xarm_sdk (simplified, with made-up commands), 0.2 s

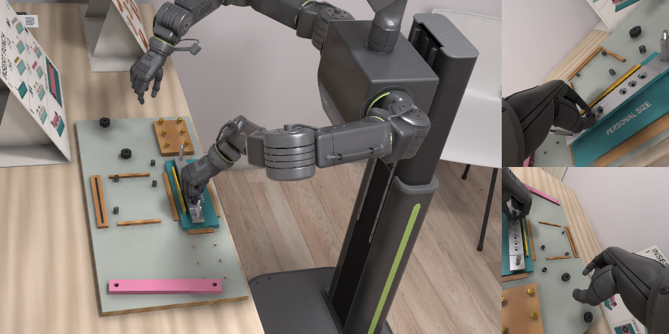R 534 -201 173, 0 0 -100, 77 64 0, 18, tips 13 18 104, 13 61 105, 5 37 62, -8 34 56, -18 33 50. L 463 43 62, 0 0 -100, -100 0 0, 3, tips 13 -28 104, 13 -49 105, 5 -37 59, -8 -34 53, -18 -34 47. Base. Camera 827 1305 1208, -29 -73 -62, -96 26 14
right.set_servo_cartesian([534.4, -201.3, 173.4, 179.9, -0.1, 129.5])
right.set_gripper_position(186)
right.move_thumb(12.5, 18.3, 104.0)
right.move_index(12.6, 60.5, 104.9)
right.move_middle(5.2, 36.7, 62.3)
right.move_ring(-8.5, 33.9, 55.7)
right.move_little(-18.3, 32.7, 50.2)
left.set_servo_cartesian([463.3, 43.3, 62.4, 180.0, 0.1, -90.3])
left.set_gripper_position(28)
left.move_thumb(12.6, -27.6, 104.4)
left.move_index(13.3, -48.9, 105.1)
left.move_middle(5.4, -36.8, 59.2)
left.move_ring(-7.9, -34.5, 52.9)
left.move_little(-18.2, -33.7, 47.3)
base.move(0.0, 0.0, 0.0)

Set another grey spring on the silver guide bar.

right.set_servo_cartesian([534.4, -201.3, 173.4, 180.0, -0.1, 129.5])
right.move_thumb(12.4, 18.1, 104.0)
right.move_index(12.5, 60.6, 104.9)
right.move_middle(5.2, 36.7, 62.4)
right.move_ring(-8.5, 34.0, 55.8)
right.move_little(-18.2, 32.7, 50.3)
left.set_servo_cartesian([463.4, 43.2, 62.2, 180.0, 0.0, -90.3])
left.set_gripper_position(0)
left.move_thumb(12.6, -30.4, 103.4)
left.move_index(13.3, -47.0, 104.5)
left.move_middle(5.4, -36.7, 59.0)
left.move_ring(-8.0, -34.6, 53.0)
left.move_little(-18.0, -33.7, 47.1)
